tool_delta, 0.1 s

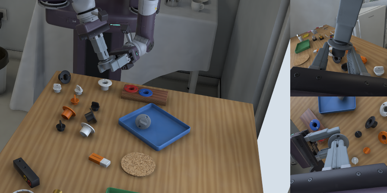R -70 655 1228, 41 89 -22, -61 9 -79, 3. L -52 692 1220, -53 4 -85, -75 44 49, 42. Camera 826, 6 55 84, 99 -11 0

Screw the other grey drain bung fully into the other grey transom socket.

R500500500501500455497 L500500500
